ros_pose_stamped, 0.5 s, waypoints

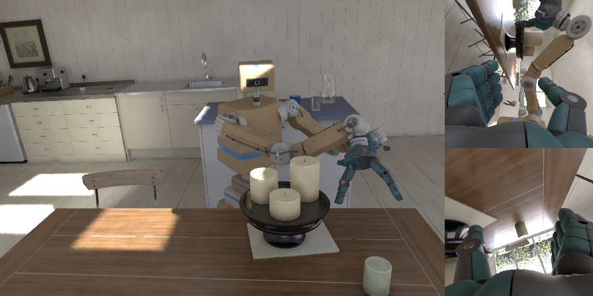R 830 -188 147, 48 -45 -75, 85 44 29, 156, tips 0 -96 180, 43 94 183, 14 94 183, -14 94 183, -43 94 183. L 564 121 140, 7 -100 -5, 2 -5 100, 84, tips 0 57 180, 43 -53 184, 14 -53 184, -14 -53 184, -43 -53 184. Camera 1375 -1186 736, -76 55 -34, 61 79 -7
right_pose: {position: {x: 0.8300, y: -0.1878, z: 0.1472}, orientation: {x: 0.528, y: 0.773, z: -0.051, w: 0.348}}
right_gripper: {position: 0.1564}
right_thumb: {thumb_x: 0.0000, thumb_y: -0.0964, thumb_z: 0.1802}
right_index: {index_x: 0.0427, index_y: 0.0936, index_z: 0.1834}
right_middle: {middle_x: 0.0142, middle_y: 0.0936, middle_z: 0.1834}
right_ring: {ring_x: -0.0142, ring_y: 0.0936, ring_z: 0.1834}
right_little: {little_x: -0.0427, little_y: 0.0936, little_z: 0.1834}
left_pose: {position: {x: 0.5638, y: 0.1209, z: 0.1401}, orientation: {x: 0.724, y: 0.030, z: 0.017, w: 0.689}}
left_gripper: {position: 0.0844}
left_thumb: {thumb_x: 0.0000, thumb_y: 0.0571, thumb_z: 0.1801}
left_index: {index_x: 0.0427, index_y: -0.0531, index_z: 0.1837}
left_middle: {middle_x: 0.0142, middle_y: -0.0531, middle_z: 0.1837}
left_ring: {ring_x: -0.0142, ring_y: -0.0531, ring_z: 0.1837}
left_little: {little_x: -0.0427, little_y: -0.0531, little_z: 0.1837}

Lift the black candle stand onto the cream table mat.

right_pose: {position: {x: 0.8203, y: -0.1910, z: 0.0725}, orientation: {x: 0.535, y: 0.773, z: -0.058, w: 0.335}}
right_thumb: {thumb_x: 0.0000, thumb_y: -0.0960, thumb_z: 0.1796}
right_index: {index_x: 0.0427, index_y: 0.0934, index_z: 0.1831}
right_middle: {middle_x: 0.0142, middle_y: 0.0934, middle_z: 0.1831}
right_ring: {ring_x: -0.0142, ring_y: 0.0934, ring_z: 0.1831}
right_little: {little_x: -0.0427, little_y: 0.0934, little_z: 0.1831}
left_pose: {position: {x: 0.5639, y: 0.1209, z: 0.1401}, orientation: {x: 0.725, y: 0.030, z: 0.017, w: 0.688}}
left_gripper: {position: 0.0841}
left_thumb: {thumb_x: 0.0000, thumb_y: 0.0565, thumb_z: 0.1801}
left_index: {index_x: 0.0427, index_y: -0.0534, index_z: 0.1840}
left_middle: {middle_x: 0.0142, middle_y: -0.0529, middle_z: 0.1836}
left_ring: {ring_x: -0.0142, ring_y: -0.0534, ring_z: 0.1840}
left_little: {little_x: -0.0427, little_y: -0.0534, little_z: 0.1840}
